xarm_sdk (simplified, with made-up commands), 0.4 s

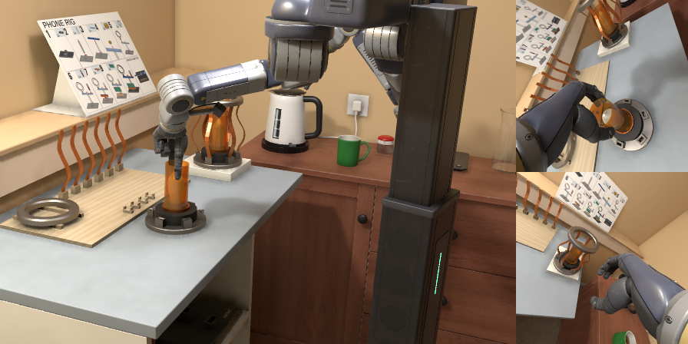R 404 -338 302, 20 1 -98, 98 0 20, 46, tips 15 16 124, 23 77 125, 6 77 125, -10 41 66, -21 39 59. L 450 133 140, 1 2 -100, -72 69 1, 51, tips 16 -11 124, 24 -78 125, 6 -77 125, -10 -43 56, -22 -41 51. Base. Camera -532 1236 637, 53 -79 -32, -82 -57 4
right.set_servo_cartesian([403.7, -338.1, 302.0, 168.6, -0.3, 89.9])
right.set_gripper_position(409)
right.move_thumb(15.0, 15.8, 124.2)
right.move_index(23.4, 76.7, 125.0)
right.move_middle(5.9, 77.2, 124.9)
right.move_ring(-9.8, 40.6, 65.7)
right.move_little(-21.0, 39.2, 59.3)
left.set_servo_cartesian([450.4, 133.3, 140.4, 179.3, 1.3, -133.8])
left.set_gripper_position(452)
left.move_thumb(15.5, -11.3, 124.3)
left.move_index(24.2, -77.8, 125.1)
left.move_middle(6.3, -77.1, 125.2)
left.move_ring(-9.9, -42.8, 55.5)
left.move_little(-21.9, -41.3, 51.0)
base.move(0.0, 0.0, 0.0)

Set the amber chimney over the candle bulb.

right.set_servo_cartesian([403.4, -338.1, 302.1, 168.7, -0.3, 89.8])
right.set_gripper_position(410)
right.move_thumb(14.7, 15.8, 124.1)
right.move_index(23.5, 77.3, 125.0)
right.move_middle(5.8, 76.6, 125.0)
right.move_ring(-9.8, 40.6, 65.8)
right.move_little(-20.7, 39.2, 59.3)
left.set_servo_cartesian([450.0, 133.8, 137.2, 179.3, 1.3, -133.8])
left.set_gripper_position(323)
left.move_thumb(15.4, -19.1, 124.2)
left.move_index(23.2, -73.5, 125.0)
left.move_middle(6.3, -72.9, 125.1)
left.move_ring(-10.2, -42.3, 56.1)
left.move_little(-21.2, -40.5, 51.8)
